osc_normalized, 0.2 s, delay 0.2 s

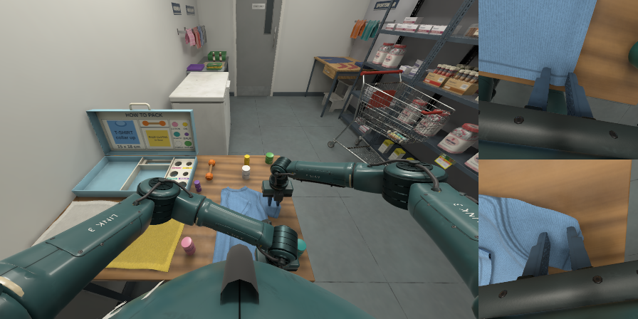R 496 -146 17, -1 -1 -100, 0 -100 1, 24. L 256 -100 17, 0 0 -100, 0 -100 0, 21. Base. Head 0 42. Camera 113 0 609, 74 0 -67, 0 -100 0

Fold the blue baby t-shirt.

[0.001, 0.000, -0.019, 0.000, 0.000, 0.000, 0.55, 0.001, 0.001, -0.017, 0.000, 0.000, 0.000, 0.58, 0.000, 0.000, 0.000, 0.000, 0.000]
